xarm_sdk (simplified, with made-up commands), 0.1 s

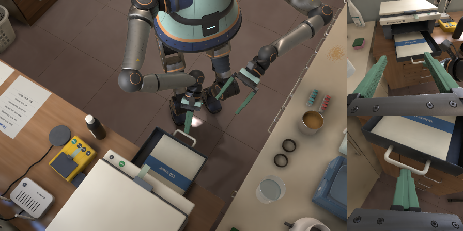R 437 -219 29, 61 -41 -67, -56 -83 0, 0. L 464 -63 216, 42 -82 -38, -88 -47 5, 80. Camera 907 -386 1281, -40 10 -91, 34 94 -5
right.set_servo_cartesian([437.1, -219.0, 29.4, -179.9, -47.7, -34.1])
right.set_gripper_position(0)
left.set_servo_cartesian([464.2, -62.8, 216.0, 172.9, -67.8, -55.1])
left.set_gripper_position(850)

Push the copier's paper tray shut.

right.set_servo_cartesian([447.6, -232.4, 29.4, -179.8, -48.0, -34.3])
right.set_gripper_position(4)
left.set_servo_cartesian([465.3, -62.5, 216.1, 172.8, -67.7, -55.0])
